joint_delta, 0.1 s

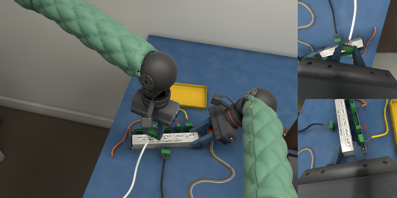R joints 99 2 -115 56 -25 93 66, 822 178 29, -67 26 -70, 36 93 0, 34. L joints 122 47 -118 115 111 -77 98, 687 197 110, -5 -6 -100, -62 79 -1, 30. Torso joints 474. Camera 496 -177 728, 28 59 -75, 91 -42 1

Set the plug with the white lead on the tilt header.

R499500501500501499500467 L510499512492503475408470
